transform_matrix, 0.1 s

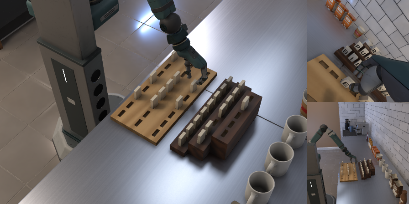R 4 -557 949, -8 0 -100, -1 -100 0, 27, tips 15 26 125, 24 67 126, 6 68 125. Base. Camera -960 -1090 2099, 52 39 -76, 58 -81 -2
matrix: 0.996 -0.008 -0.084 0.004 -0.008 -1.000 0.000 -0.557 -0.084 0.001 -0.996 0.949; gripper: 0.027; thumb: 0.015 0.026 0.125; index: 0.024 0.067 0.126; middle: 0.006 0.068 0.125
base: 0.000 0.000 0.000

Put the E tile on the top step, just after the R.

matrix: 0.997 -0.007 -0.082 0.004 -0.007 -1.000 0.000 -0.557 -0.082 0.001 -0.997 0.942; gripper: 0.019; thumb: 0.015 0.032 0.125; index: 0.024 0.061 0.126; middle: 0.006 0.063 0.125
